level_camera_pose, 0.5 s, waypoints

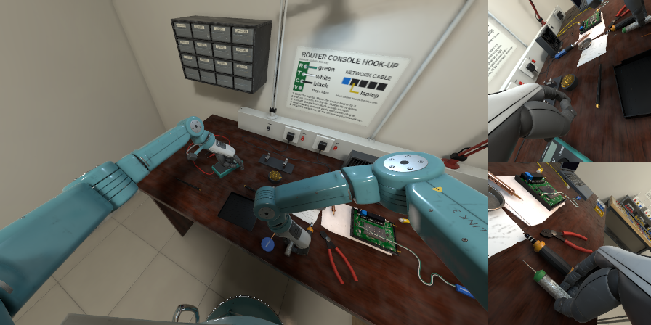R 157 577 173, 0 100 0, 86 0 -51, 11, tips 16 34 124, 21 60 127, 4 60 126. L -71 506 449, 0 100 0, -99 0 -15, 0, tips 33 -78 95, 29 -110 121, 5 -40 64. Base. Head 3 47. Camera 1343, 0 73 69, 100 0 0
R539644293500600500586500449011t500500500i500500500m500500500 L482627362500600500401500485000t500500500i500500500m500500500 B500500500 E500500

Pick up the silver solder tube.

R539638293500600500586500449000t502516495i499491497m500495498 Li500499500 E499500
